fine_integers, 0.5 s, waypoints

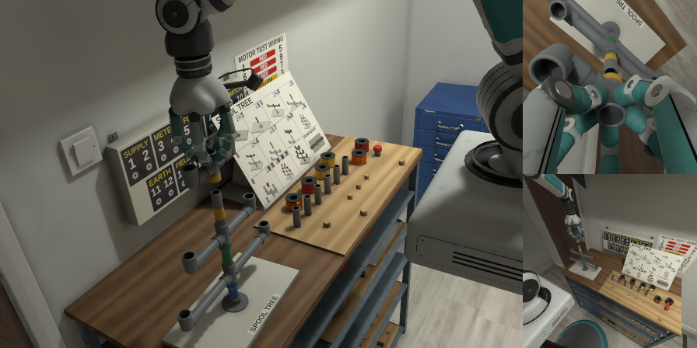R 530 197 386, 0 0 -100, 16 99 0, 20, tips 0 -17 146, 17 -6 146, 11 16 146, -11 15 146, -17 -5 146. Base. Camera 12 757 767, 51 -70 -50, -84 -54 -10
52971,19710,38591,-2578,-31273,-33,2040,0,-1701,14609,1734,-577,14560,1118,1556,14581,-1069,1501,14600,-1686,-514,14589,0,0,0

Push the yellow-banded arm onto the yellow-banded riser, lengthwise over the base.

52937,19669,35665,-2684,-31340,-4,570,0,78,13588,-466,423,13060,-182,-744,12981,331,-799,12900,634,340,12988,3,10,4
